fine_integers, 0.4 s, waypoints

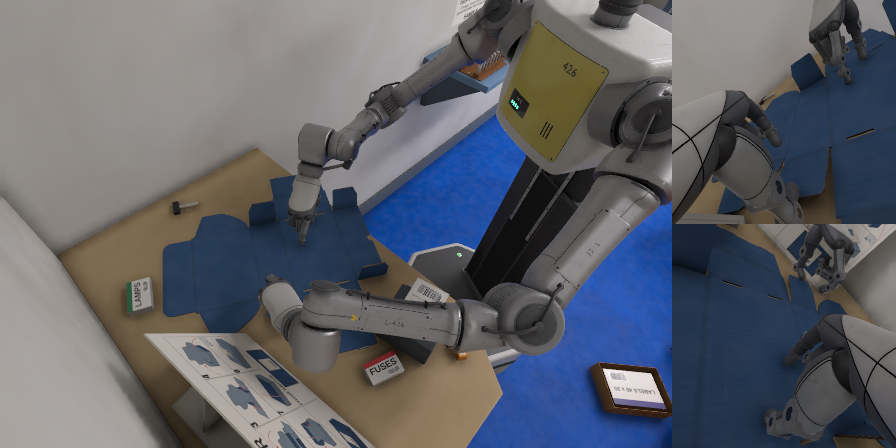R 633 -50 18, 0 0 -100, 56 83 0, 36, tips 14 20 133, 16 98 135, 7 47 78, -11 44 69. L 750 162 35, 11 -33 -94, -30 89 -35, 29, tips 15 -19 122, 16 -82 124, 7 -47 80, -11 -44 71. Base. Camera 776 581 814, -21 -60 -77, -96 28 4
63339,-5001,1789,-9218,-30028,-11,3643,1361,1980,13314,1623,9757,13522,664,4731,7804,-1065,4379,6945,75013,16192,3460,-4849,29953,-5403,2949,1453,-1899,12185,1631,-8233,12363,660,-4703,7997,-1069,-4377,7144,0,0,0

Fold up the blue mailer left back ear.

63224,-5382,902,-9337,-29968,125,4981,1134,658,13393,1599,9660,13533,666,4738,7801,-1065,4378,7000,75027,17148,1602,-5130,29867,-5295,3012,1439,-1886,12184,1649,-8280,12398,661,-4736,7984,-1069,-4385,7144,2,-4,1
